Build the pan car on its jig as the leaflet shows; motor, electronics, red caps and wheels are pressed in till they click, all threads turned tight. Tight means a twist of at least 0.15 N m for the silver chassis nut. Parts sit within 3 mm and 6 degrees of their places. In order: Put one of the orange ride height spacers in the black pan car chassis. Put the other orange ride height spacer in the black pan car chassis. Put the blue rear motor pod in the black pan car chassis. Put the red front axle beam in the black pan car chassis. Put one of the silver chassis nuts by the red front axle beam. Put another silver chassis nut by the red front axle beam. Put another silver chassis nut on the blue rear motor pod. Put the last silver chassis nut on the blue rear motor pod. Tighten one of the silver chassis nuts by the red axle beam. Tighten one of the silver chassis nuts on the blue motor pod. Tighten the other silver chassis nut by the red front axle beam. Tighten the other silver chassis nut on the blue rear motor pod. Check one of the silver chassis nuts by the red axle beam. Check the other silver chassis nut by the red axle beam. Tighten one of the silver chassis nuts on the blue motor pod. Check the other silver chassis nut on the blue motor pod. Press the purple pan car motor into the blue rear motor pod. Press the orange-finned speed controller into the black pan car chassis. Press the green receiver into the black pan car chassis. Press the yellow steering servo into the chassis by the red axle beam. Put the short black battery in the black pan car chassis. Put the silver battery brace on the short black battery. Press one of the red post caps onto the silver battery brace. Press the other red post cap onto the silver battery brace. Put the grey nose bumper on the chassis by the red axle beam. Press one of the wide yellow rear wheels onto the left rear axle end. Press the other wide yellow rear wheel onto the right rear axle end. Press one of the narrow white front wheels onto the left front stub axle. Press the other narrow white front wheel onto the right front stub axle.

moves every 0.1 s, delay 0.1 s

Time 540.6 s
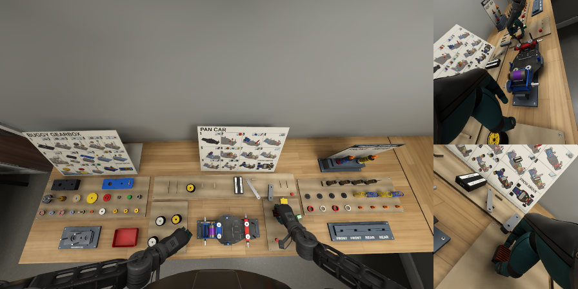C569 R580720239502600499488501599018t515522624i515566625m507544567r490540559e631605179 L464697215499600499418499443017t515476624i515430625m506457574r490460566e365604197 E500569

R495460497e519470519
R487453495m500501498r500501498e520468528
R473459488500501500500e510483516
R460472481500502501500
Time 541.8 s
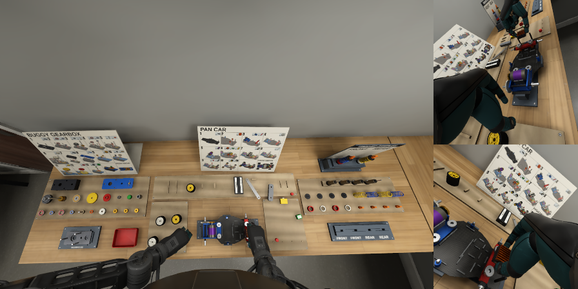C569 R535699218502600499495501600018t514523624i515566625m507545564r490542556e613615161 L464697215499600499418499443017t515476624i515430625m506457574r490460566e365604197 E500569

R483529492e478516497
R492524496e487511501
R498514498e495505502
Re499502501
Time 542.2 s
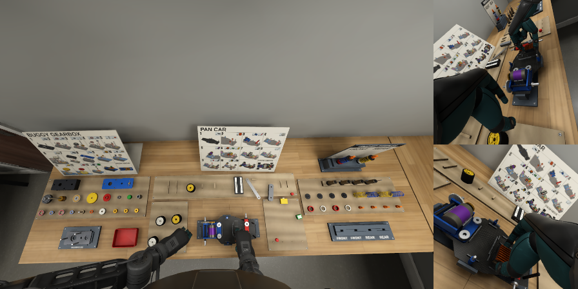C569 R525708214501600499496501600018t514523624i515566625m507545564r490542556e602620159 L463695216499600499418499443017t515476624i515430625m506457574r490460566e364602199 E500569

hold
R501500500
hold
hold
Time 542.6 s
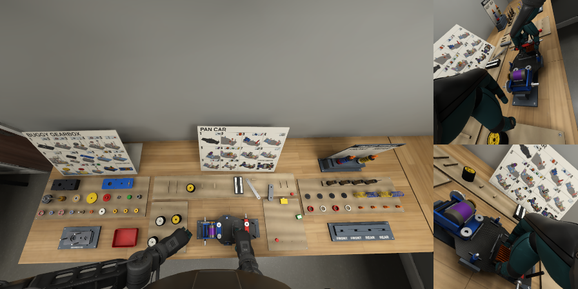C569 R525709214501600499496501600018t514523624i515566625m507545564r490542556e601620159 L463695216499600499418499443017t515476624i515430625m506457574r490460566e364602199 E500569

R500502500500501499500
R500505501499502499500
R500507501499501499500
R501508501
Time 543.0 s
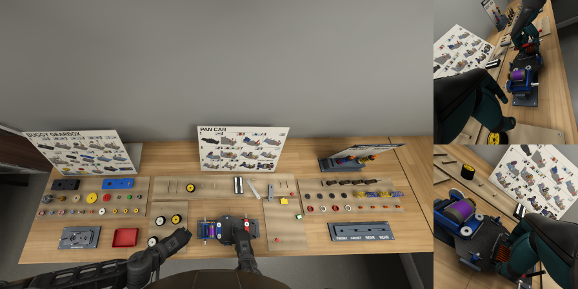C569 R525710214502600499497502600018t514523624i515566625m507545564r490542556e600621159 L463695216499600499418499443017t515476624i515430625m506457574r490460566e364602199 E500569

R500506500
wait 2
Rt501508499i501493499m500500499r500501500
Rt500503500i500498500
Rt500499500i500501500m500500501r500499500
Rt500497500i500503500m500500501r500499500
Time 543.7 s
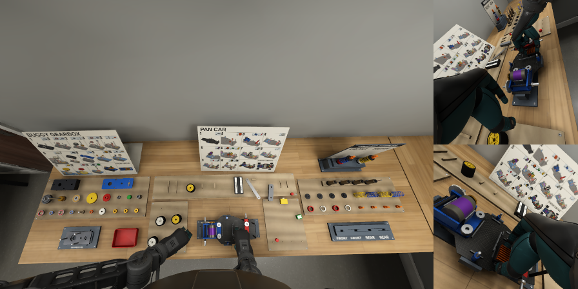C569 R526712215502600498497502600019t514522625i515566626m507545563r490543556e600622159 L463695216499600499418499443017t515476624i515430625m506457574r490460566e364602199 E500569

Rt500495500i500505500
Rt500494500i500509500m500499504r500499504
Rt501498500i500507500m500499507r500498507
Rm500499507r500499508
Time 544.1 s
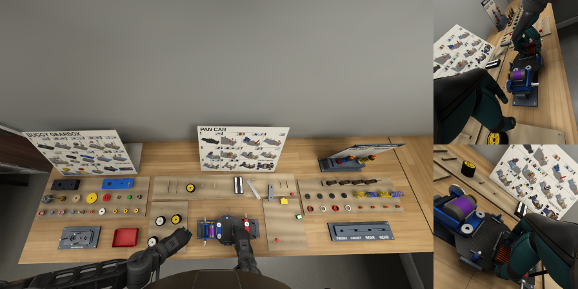C569 R526712215502600498497502600028t514516625i515574626m507544566r490541558e600622159 L463695216499600499418499443017t515476624i515430625m506457574r490460566e364602199 E500569

R500499499m500500506
R500493499t500501500r500500503
R500488498r500500502
R500487498
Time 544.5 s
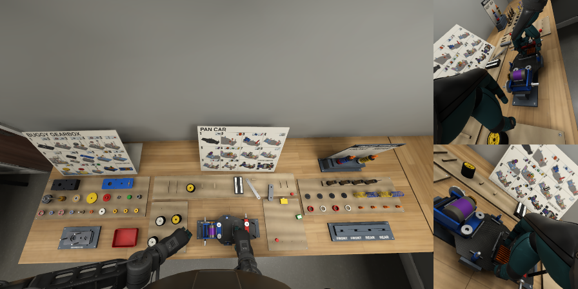C569 R525710214502600498497502600028t515517625i515576625m507543573r490540565e600621159 L463695216499600499418499443017t515476624i515430625m506457574r490460566e364602199 E500569

R500489500
R500493509
R500498516501500500500
R500500518
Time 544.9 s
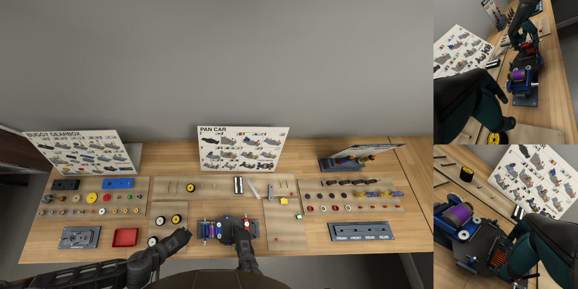C569 R525707216502600498497502600028t515517625i515576625m507544574r490540566e601620158 L463695216499600499418499443017t515476624i515430625m506457574r490460566e364602199 E500569

R501501514
R501502508
R500503503
R500505500
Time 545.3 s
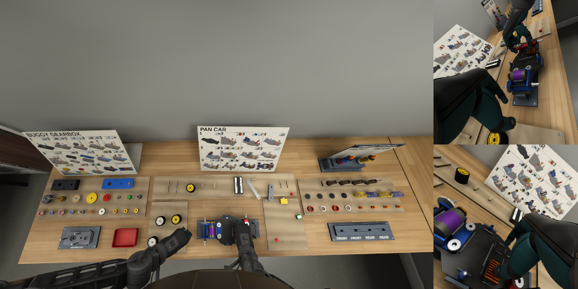C569 R526707221502600499497501600028t515517625i515576625m507544574r490540566e600622160 L463695216499600500418499443017t515476624i515430625m506457574r490460566e364602199 E500569

R500505500
R500507500
R500511500
R501516499t501502500e498505505
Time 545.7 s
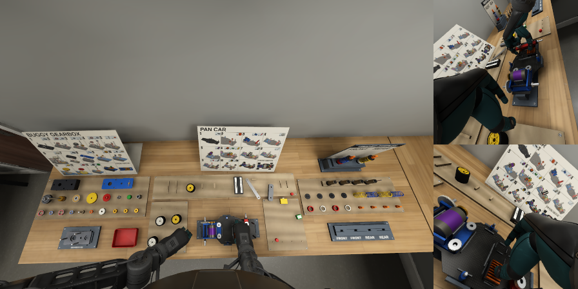C569 R525708221502600499497501600029t514516624i515576625m507544574r490540566e600623161 L463695216499600499418499443017t515476624i515430625m506457574r490460566e364602199 E500569

R502519499
R503519498t503504501
Rt504504501
Rt505505501
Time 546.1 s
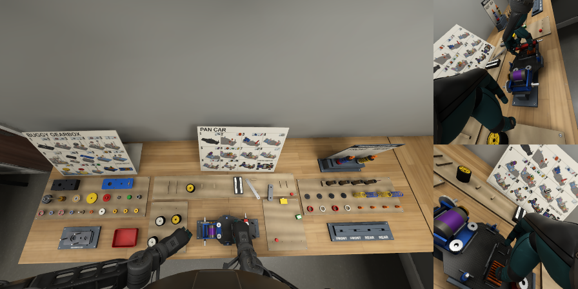C569 R526711221501600496497504600030t512515623i515576626m507544574r490540566e601626161 L464697215499600500418499443017t515476624i515430625m506457574r490460566e365604197 E500569

R503517497
R503511498t506506502
R503505498
R502498499t506505502
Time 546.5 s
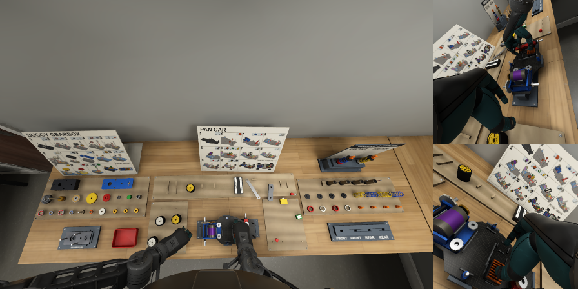C569 R525709221501600495497505600028t513517624i515576625m507544574r490540566e600624162 L463695216499600500418499443017t515476624i515430625m506457574r490460566e364602199 E500569

R501494498t505504501
R500493492t503502500
R500496484t498498499
R500500482t497497499
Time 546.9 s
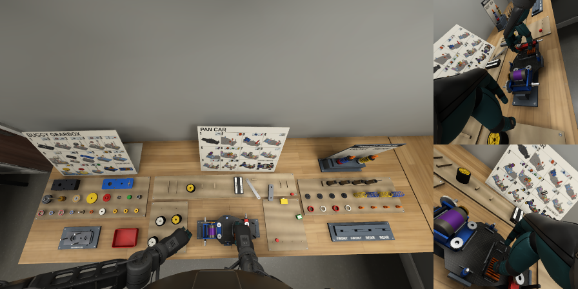C569 R526707219502600498497502600024t519521625i515576626m507544574r490540566e601622160 L463695216499600499418499443017t515476624i515430625m506457574r490460566e364602199 E500569

R500502486500500500500t497497499
R500506492
R500512497t499499500
R499514500
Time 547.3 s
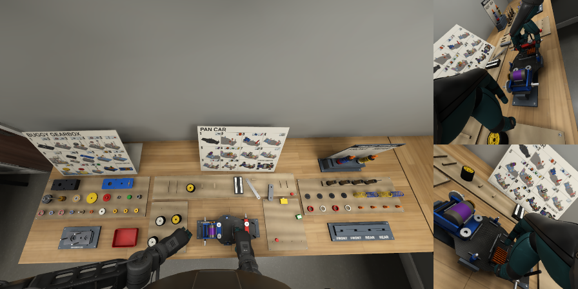C569 R525708214502600498497502600027t515518624i515576625m507544574r490540566e601620158 L463695216499600499418499443017t515476624i515430625m506457574r490460566e364602199 E500569

R500512501
hold
R500502500
hold
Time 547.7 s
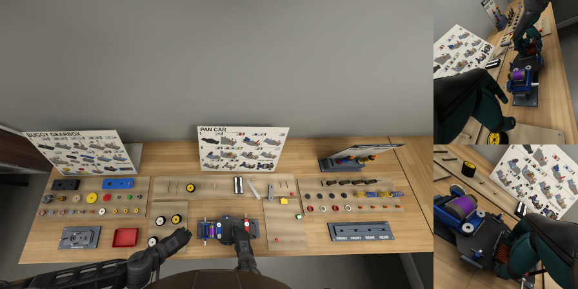C569 R526712214502600498497502600027t515518624i515576625m507544574r490540566e599621159 L463695216499600499418499443017t515476624i515430625m506457574r490460566e364602199 E500569

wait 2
Rt500505500i500494500
hold
Rt500505500i500494500
Rt500504500i500494500
Rt500504500i500494500m499500501
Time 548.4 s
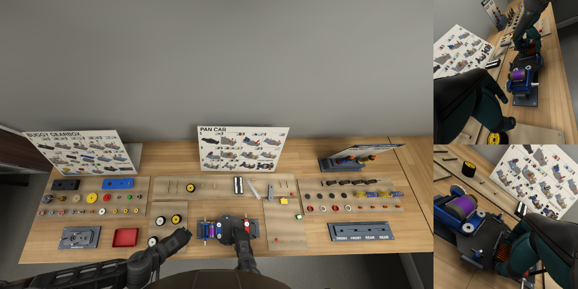C569 R525712214502600498497502600020t515522624i515570626m507544574r490540566e599621159 L463695216499600499418499443017t515476624i515430625m506457574r490460566e364602199 E500569

Rt500501500i500499500
Rt500504499i501495499
Rt500508498i501490497m500500497r500500497
Rt501510498i502488497
Rt501510498m500500497r500500497
Rm500500497r500500497
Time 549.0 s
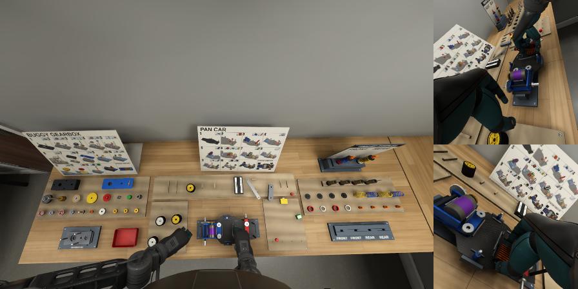C569 R526712214502600498497502600017t515524624i515568625m506544572r490540564e599621159 L463695216499600499418499443017t515476624i515430625m506457574r490460566e364602199 E500569

Rm500500497
Rm500500497r500500497
hold
Rm500500497r500501497
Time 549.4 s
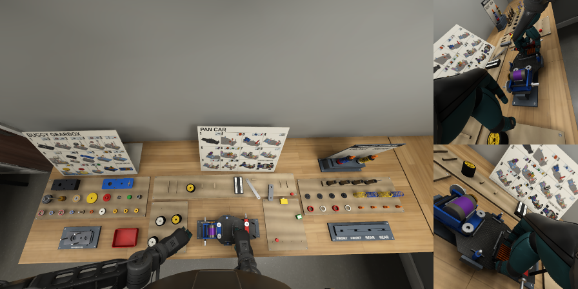C569 R526712214502600498497502600017t515524624i516568626m506544568r490540560e599621159 L463695216499600499418499443017t515476624i515430625m506457574r490460566e364602199 E500569

hold
Rm500500497r500501498
R499500499
Rm500501498r500501499
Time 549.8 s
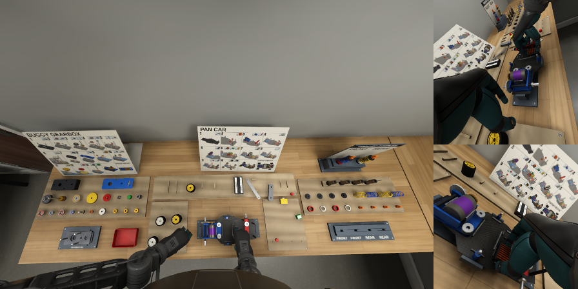C569 R526712214502600498497502600017t515524624i516568626m506544565r490542557e599621159 L463695216499600499418499443017t515476624i515430625m506457574r490460566e364602199 E500569

hold
hold
R500499500
R500497500
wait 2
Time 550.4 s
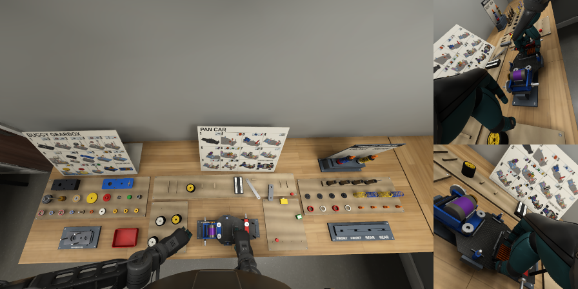C569 R525712214502600498497502600017t516524624i516568626m506545563r490543556e599621159 L463695216499600499418499443017t515476624i515430625m506457574r490460566e364602199 E500569

hold
R500500499t500505499i500494499
R500501499t499500500i500499500
R500501500t500498500i500502500
R500500500t500496500i500504500
R500495499t500490500i500511500m500499503r500499502
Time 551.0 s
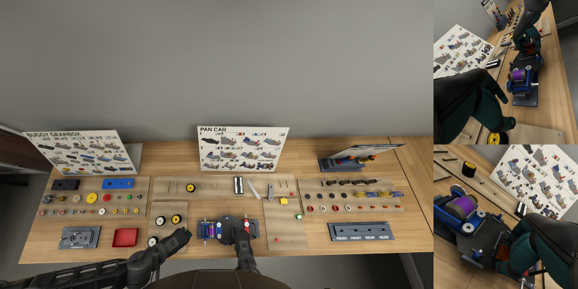C569 R525712214502600498497502600019t515523624i515570626m506545563r490543556e599621159 L463695216499600499418499443017t515476624i515430625m506457574r490460566e364602199 E500569

R500489499m500500506r500499505
R500485500t500495500i500506500m500499507r500499505e505496500
R502483501m500500506r500499506e507495501
R510479503m500500505r500499505e515490502
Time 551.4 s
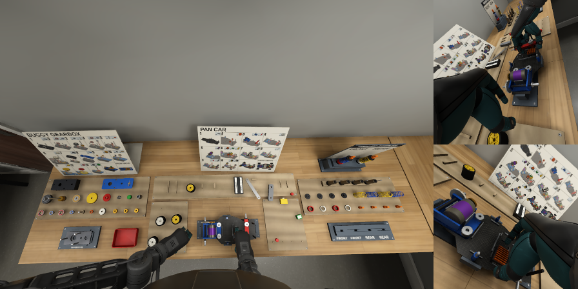C569 R525709213502600498497502600032t515515624i515579626m506544568r490541560e600620158 L463695216499600499418499443017t515476624i515430625m506457574r490460566e364602199 E500569

R522476505500499500500i500499500m500500503
R538477510500497500500m500500502
R551481513500496500500
R560489515500495500500
